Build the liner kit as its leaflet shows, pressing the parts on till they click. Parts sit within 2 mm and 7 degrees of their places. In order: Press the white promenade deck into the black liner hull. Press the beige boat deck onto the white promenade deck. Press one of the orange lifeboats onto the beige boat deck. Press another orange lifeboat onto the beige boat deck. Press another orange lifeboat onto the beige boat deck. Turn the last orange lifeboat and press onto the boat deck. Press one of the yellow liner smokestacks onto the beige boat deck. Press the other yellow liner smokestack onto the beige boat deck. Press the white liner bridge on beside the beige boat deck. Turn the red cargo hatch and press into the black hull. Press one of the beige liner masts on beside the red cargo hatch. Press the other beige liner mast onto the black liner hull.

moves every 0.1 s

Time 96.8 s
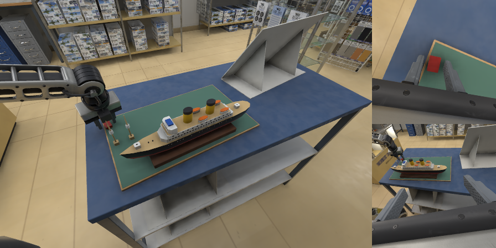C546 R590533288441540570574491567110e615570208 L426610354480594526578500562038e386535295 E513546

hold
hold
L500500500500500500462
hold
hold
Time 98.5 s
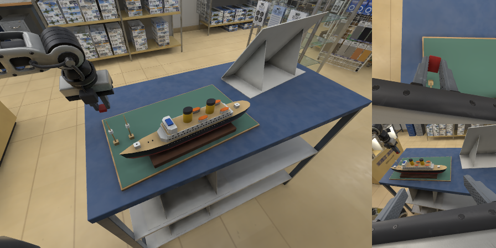C546 R590533288441540570574491567110e615570208 L432588351492594532597500526021e381529288 E513546

L515485491500518500500
L516488490500518500500
L517491488499518500500
L519493487500518499500
L520495487500519499500
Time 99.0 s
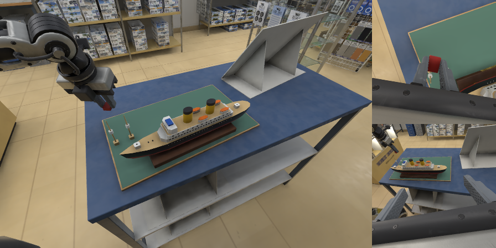C546 R590533288441540570574491567110e615570208 L441581345503595533600500491021e380528286 E513546

L520497487500519500500
L520499486500518500500
L520501486500518500500
L519502486500518500500
L519503486499518500500
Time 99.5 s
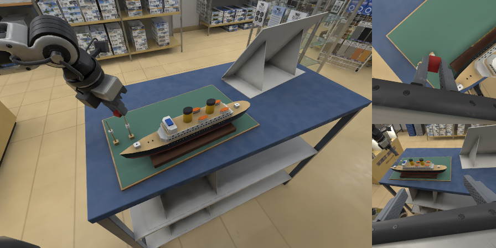C546 R590533288441540570574491567110e615570208 L452581338514594530590500457021e381528287 E513546

L520503486499518500500e503496505
L520503486500518500500
L520503485500518499500
L519504485500518499500
L519504486500518500500
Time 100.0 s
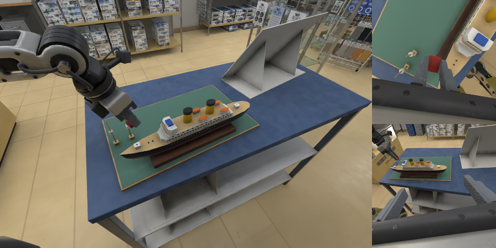C546 R590533288441540570574491567110e615570208 L463583330523594523571500429021e383528290 E513546

L519505485500519500500
L520507485500518500500
L518511486500513500500
L515515489500508500500
L508511493
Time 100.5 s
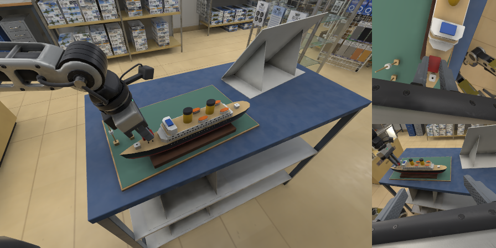C546 R590533288441540570574491567110e615570208 L472588322528595516549500413021e387529296 E513546

hold
hold
hold
L501502501
L501505501
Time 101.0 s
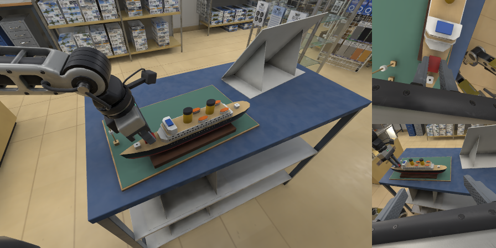C546 R590533288441540570574491567110e615570208 L473590322528595516548500412021e388529296 E513546

L500505500
L500504500
L500504500
L500505500
L499508500e502498501
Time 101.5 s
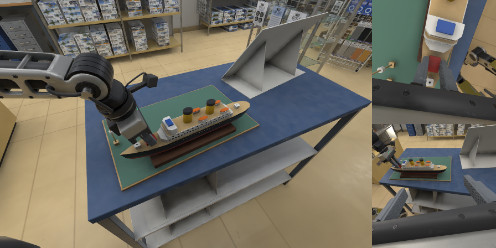C546 R590533288441540570574491567110e615570208 L473592322529594516548500412021e388530297 E513546

L499512500e501500501
L500516500
L500518500
L500518500
L499518500
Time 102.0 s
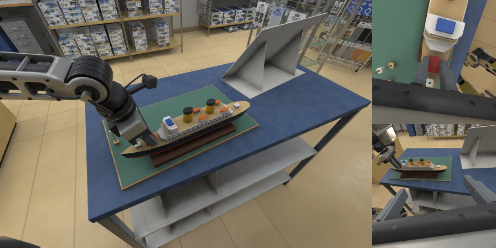C546 R590533288441540570574491567110e615570209 L473593322529594517548501412021e388529297 E513546

hold
hold
L500508500
L500503500
L500501500
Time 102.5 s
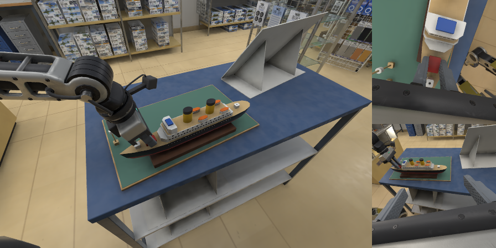C546 R590533288441540570574491567110e615570208 L473592322529594516548500412021e388529296 E513546

L500499500
L500498500
L500497500
hold
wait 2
L500498500500500500511
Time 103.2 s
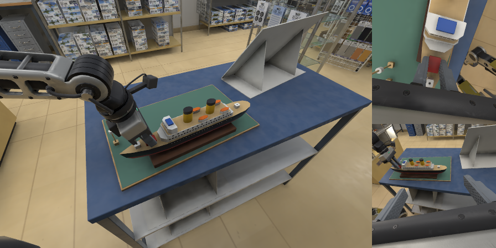C546 R590533288441540570574491567110e615570208 L473592322529594516548500412022e388529296 E513546

hold
hold
hold
hold
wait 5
L496489501
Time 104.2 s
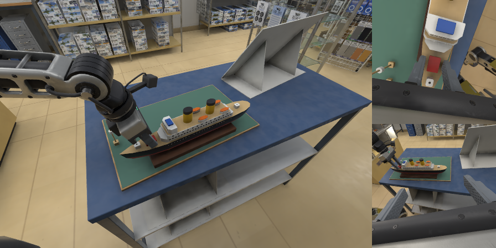C546 R590533288441540570574491567110e615570208 L473591322529595516548500412032e388529296 E513546

L491478503501498499496
L480475508502494497500
L468478514503490495500
L461483517504488493500
L459487517505488493500
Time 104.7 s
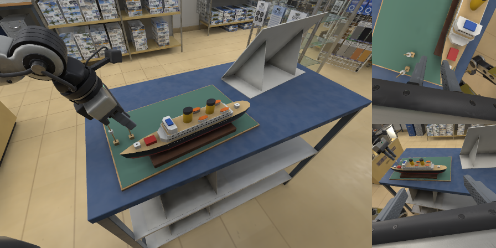C546 R590533288441540570574491567110e615570208 L458580328534591525561499421028e378530282 E513546

L459491517505489494500
L460496517505489495500
L469505513504491496500
L480511509503494498500
L490509504
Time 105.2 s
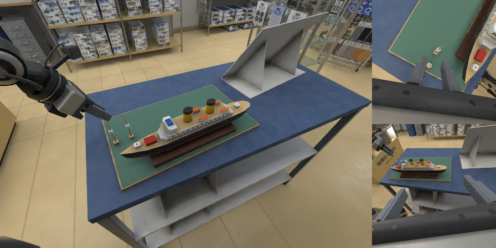C546 R590533288441540570574491567110e615570208 L442581335535586537573500431028e371534264 E513546

L497504501
hold
hold
L501519500500500499500
L501537499
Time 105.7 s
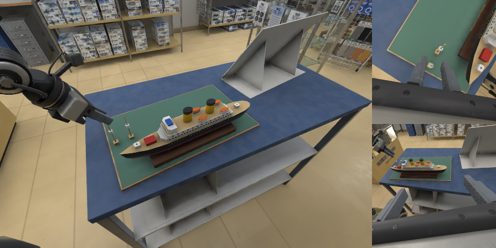C546 R590533288441540570574491567110e615570208 L441587335536586537573499431028e370534264 E513546

L500541499
L500534500
L500522500
L500510500
L500503500
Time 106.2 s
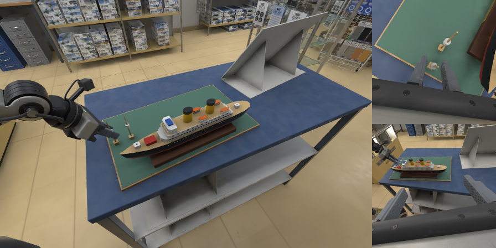C546 R590533288441540570574491567110e615570208 L442600335536585537573499431028e371535266 E513546

hold
hold
L500500500499500500472
hold
hold
hold
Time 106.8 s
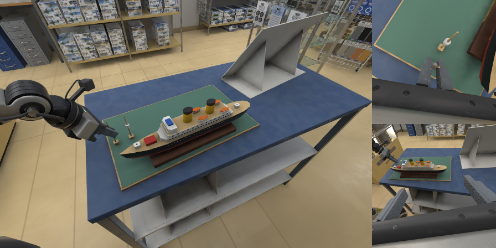C546 R590533288441540570574491567110e615570208 L442600335536586537573499431011e371535266 E513546

hold
hold
L500493500
L500486499
L500479499
L503474498500502500500
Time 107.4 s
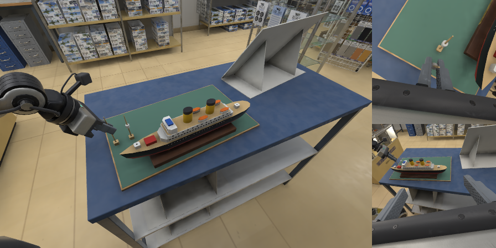C546 R590533288441540570574491567110e615570208 L442594335536586537573499431011e371535265 E513546

L511467492500506500500
L520464486500510500500
L529467481500512500500
L535472477500513500500
L537478475500513500500
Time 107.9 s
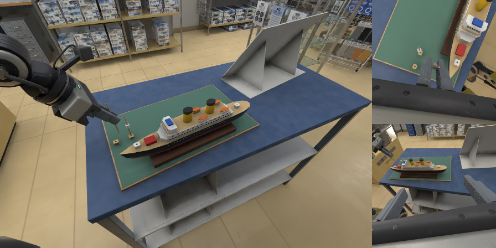C546 R590533288441540570574491567110e615570208 L454577326542586530559499420011e372533268 E513546

L536484475500513500500e508490522
Re498499499 L527498481500509500500e507491517
L516510489500505500500
L507509495
L502503498
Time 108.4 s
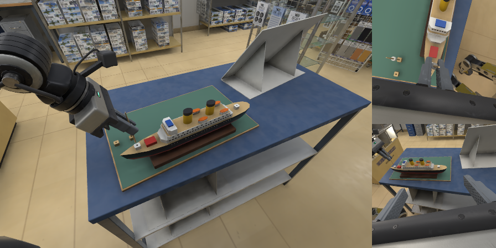C546 R590534288441540570574491567110e614571208 L466577318545586524547500412011e375531276 E513546

hold
hold
L500503501
L500506501
L501506501
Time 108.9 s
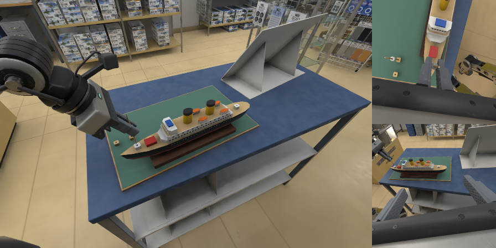C546 R590534288441540570574491567110e614571208 L466578318545586524547500412011e375532276 E513546

L500505500
L500506500
L500508500
L500510500
L499512499
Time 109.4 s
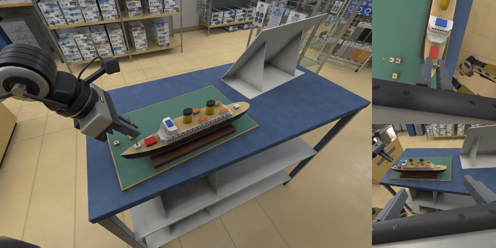C546 R590534288441540570574491567110e614571208 L466580318546585526547501412011e374532276 E513546

L499512499
hold
hold
L498501499
L498493499
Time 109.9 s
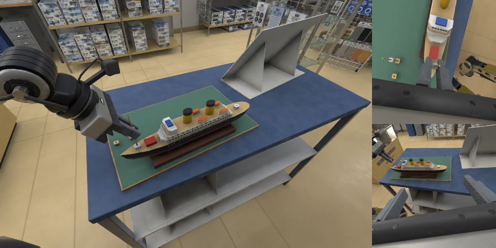C546 R590534288441540570574491567110e614571208 L466580318546585525548500412011e374532276 E513546

L500490500
L501492500
hold
hold
hold
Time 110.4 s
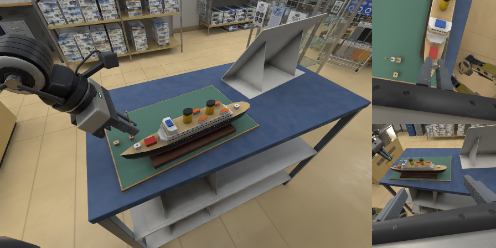C546 R590534288441540570574491567110e614571208 L466577318545586524547500412011e375531277 E513546

L500502500500500499500
L499504500501500498500
L499505500501500498500
L500505499
L500506500
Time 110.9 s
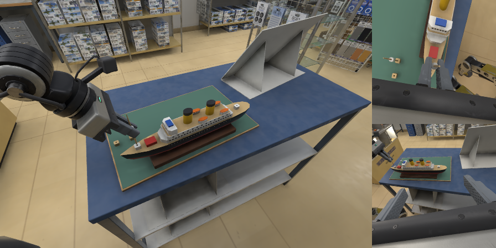C546 R590534288441540570574491567110e614571208 L466579318547585525547499412011e374532275 E513546

L500508500
L500508500
L500507500
hold
hold
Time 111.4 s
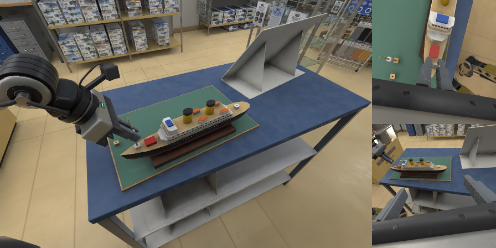C546 R590534288441540570574491567110e614571208 L466583318547585525547499412011e374533275 E513546

L500500500
hold
hold
hold
L500500500500500500510
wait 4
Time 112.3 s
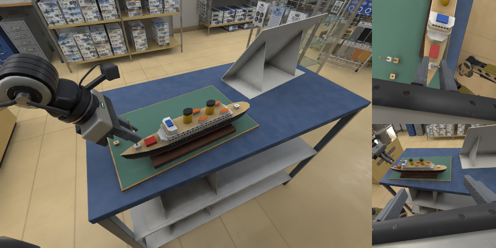C546 R590534288441540570574491567110e614571208 L466583318547585525547499412021e374533275 E513546

hold
hold
hold
L500483500
L500465500
L500454500500499500500
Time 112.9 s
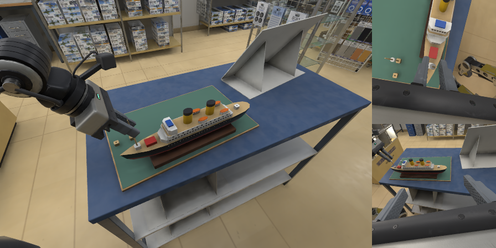C546 R590534288441540570574491567110e614571208 L466575318547585525548499412021e374532275 E513546

L499451503500498500508
L493457512500492500500
L488471521500485499500
L484493529501482499500
L481511533501481499500
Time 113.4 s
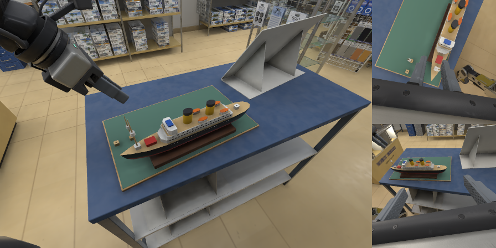C546 R590534288441540570574491567110e614571208 L461557326542584534564500423029e375529277 E513546

L481523531501481499500
L483528528502482499500
L487533522502482499500
L490536516502482500500
Re501500500 L494536509501485500500e502502505
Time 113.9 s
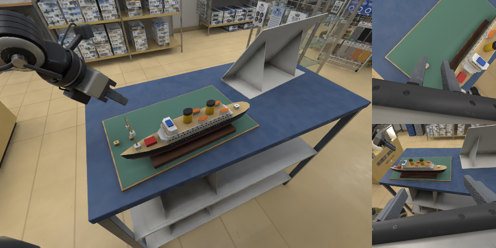C546 R590534288441540570574491567110e614571208 L453573340529582549586500449029e375532277 E513546

L496531505501490500500e502501504
L498517502501495500500
L500506499
hold
L500500500
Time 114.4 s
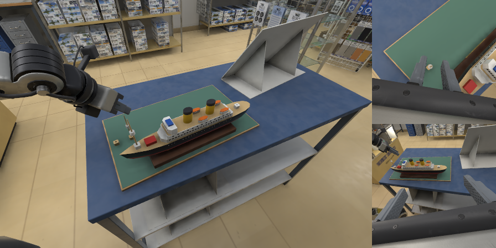C546 R590533288441540570574491567110e615570208 L452581341524582552591500458029e375532278 E513546

hold
hold
hold
L500500501
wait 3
L500519500
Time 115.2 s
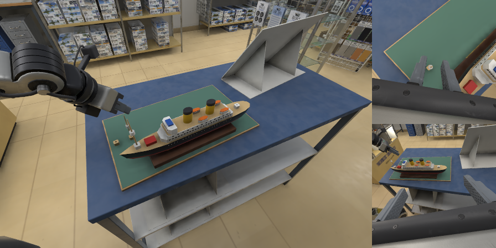C546 R590533288441540570574491567110e615570208 L452582341524582552591500458029e375532278 E513546

L500537499
L500542499
L500535500
L500523500
L500510499
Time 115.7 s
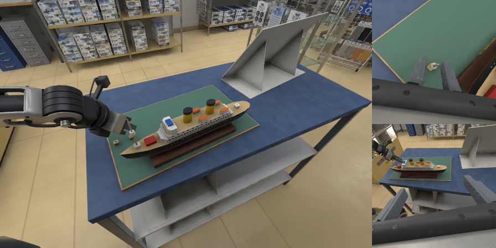C546 R590533288441540570574491567110e615570208 L452600341524582552590500457029e377535281 E513546

hold
L500501500
L500500500500500500471
L500500500
hold
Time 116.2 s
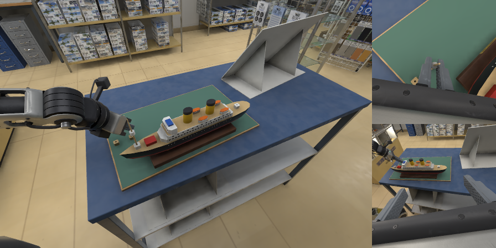C546 R590533288441540570574491567110e615570208 L452600341524582552590500457011e377535281 E513546

hold
hold
hold
L500493501
L500485501
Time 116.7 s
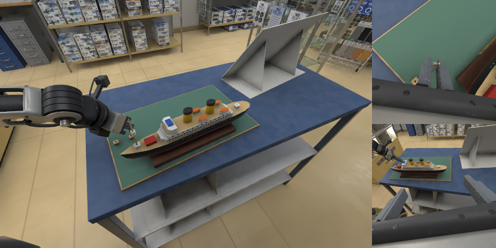C546 R590533288441540570574491567110e615570208 L452598341524582552591500458011e377535281 E513546

L503474501
L508464502
L520461504500502500500e509487515
L533462507500503500500e517482528
L541467509500504500500
